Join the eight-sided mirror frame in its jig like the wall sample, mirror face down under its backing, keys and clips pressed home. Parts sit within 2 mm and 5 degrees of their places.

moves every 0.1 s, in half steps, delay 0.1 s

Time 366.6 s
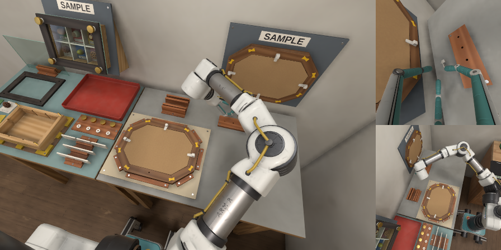C557 R559672389566570527435571473039t500474699i522513699m477513700e551597293

R546516474
R540520487
R533526502
R532532512
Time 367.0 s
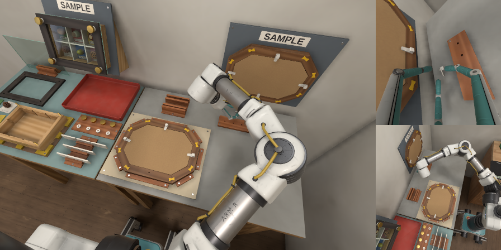C557 R565675386566570528435571473039t500474699i522513699m477513700e556598289

R529530512
R523526509
R515514505
R506504502501498498500
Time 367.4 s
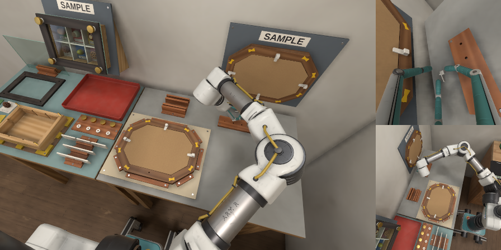C557 R570680387566570527435571473039t500474699i522513699m477513700e557602289

hold
R498500499i501501500
hold
hold
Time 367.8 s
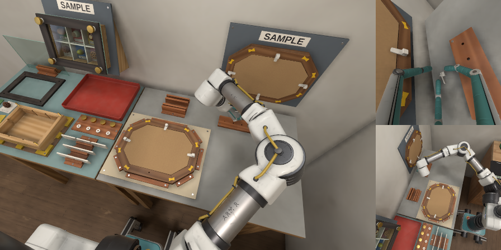C557 R571681388566570528436572473039t500474699i522512699m477513700e557602289

Rt500505500i496499501m505498500
hold
R498500499t500505500i496499500m505498500
Rt500505500i495498500m504497500
Rt500505500i495498500m504497500
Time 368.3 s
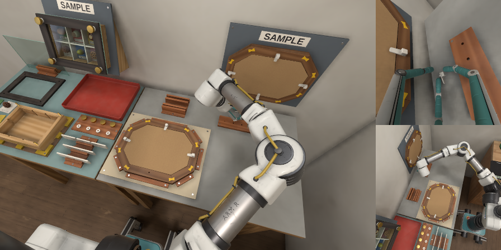C557 R571681388566570528436572473029t500479699i518510700m482511700e557602289

Rt500505500i495498500m504497500
Rt500505500i495497500m505497500
Rt500505500i499500500m505498500
Rt500505500m505498500
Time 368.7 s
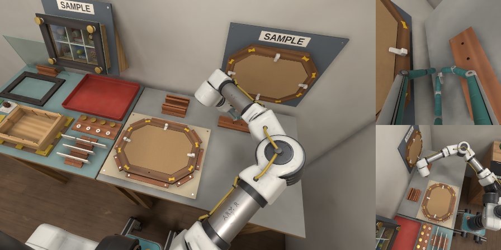C557 R571681388566570528436572473018t500486699i514507700m486507700e557603289

Rt500505500i500501499m501500499
Rt500505500
Rt500505500
Rt500505500
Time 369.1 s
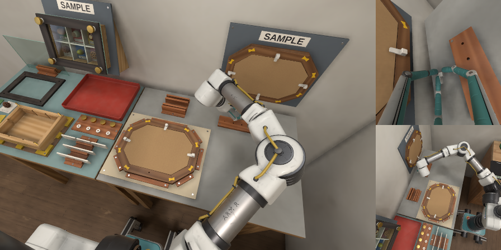C557 R571681388566570528436572473014t500493699i515508700m487507699e557603289

Rt500501500i498499500m502499500
Rt500503498i493496498m507496498
Rt500507496i487493495m512493495
Rt500509495i485492494m514493494
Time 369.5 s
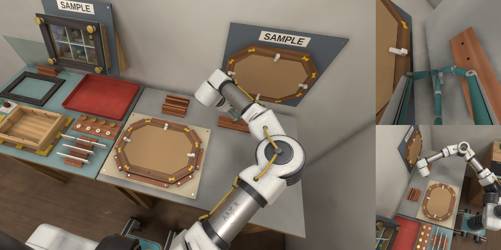C557 R571681388566570528436572473010t500495699i514507700m488506699e557602289

Rt500507497i486494495
Rt500503499i493498498m510496497
R497500497t500501501i497500500m506498499
hold
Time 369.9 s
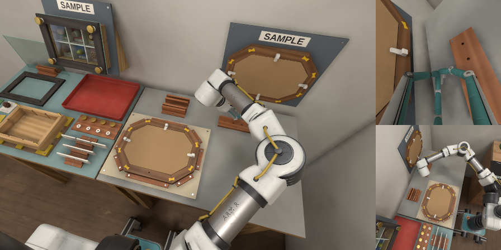C557 R571681388566570528436572473000t500500696i508502697m492503697e557602289

R497502497t500498503i499502502m501501502
Rm502501502
R498502499i497501501m503500501
Ri496500501m506499500
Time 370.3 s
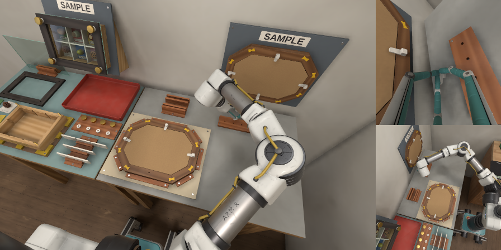C557 R571681388566569528436572473002t500497700i509502699m491502700e557603289

R498504499i495500500m507499499
Ri494499500
Rt500503499i495500498
Rt500508497i489497496m512498496
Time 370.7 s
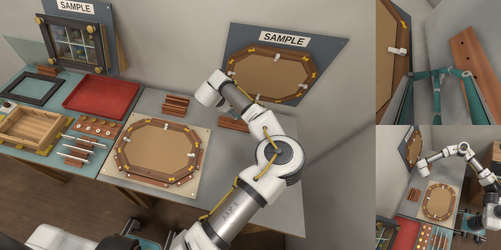C557 R571682388566570528436572473002t500496700i509501701m491500700e557603289

Rt500512495i485495493m517495493
Rt500513494i484494493m518494492
Rt500512495
hold
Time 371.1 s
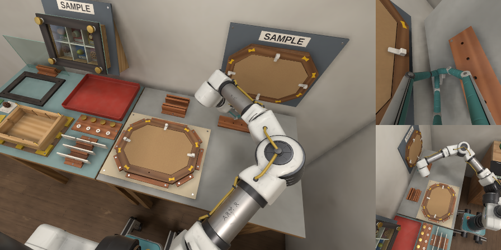C557 R572682388566569528436572473000t500499699i506498698m492500699e558603289

Rm517495494
hold
hold
R497504497
